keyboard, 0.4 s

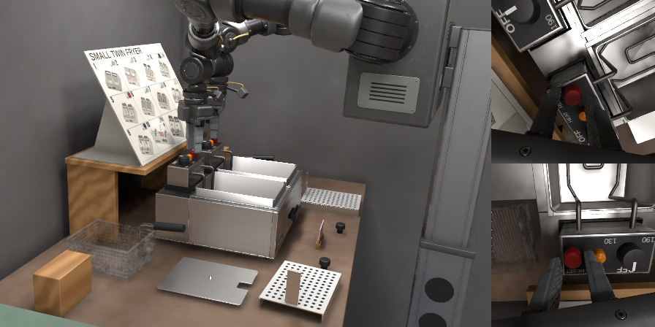R -73 368 1520, 0 100 0, -8 0 -100, 27. L -119 368 1353, 0 100 0, 56 0 -83, 30. Base. Camera 1378, 2 29 96, 100 -6 0

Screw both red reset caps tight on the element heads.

R> q49 L> f1 q49 x3
